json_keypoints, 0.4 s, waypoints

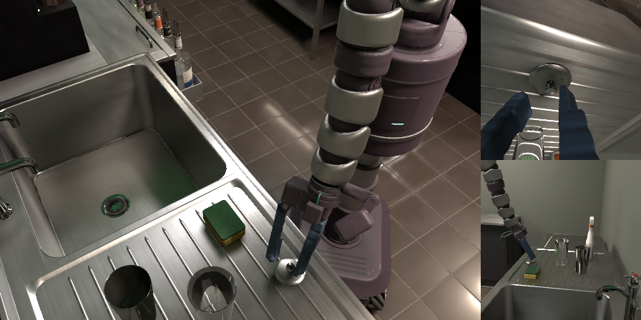R 606 -182 42, 44 -14 -89, 30 96 0, 44. Camera 1048 -207 878, -64 -14 -76, -21 98 0
{"arm": {"points": [553.0, -165.2, 148.6, 596.3, -212.4, 42.2, 615.4, -151.0, 42.1]}}

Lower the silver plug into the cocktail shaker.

{"arm": {"points": [556.7, -168.6, 131.9, 601.7, -209.0, 25.2, 616.7, -160.9, 25.2]}}
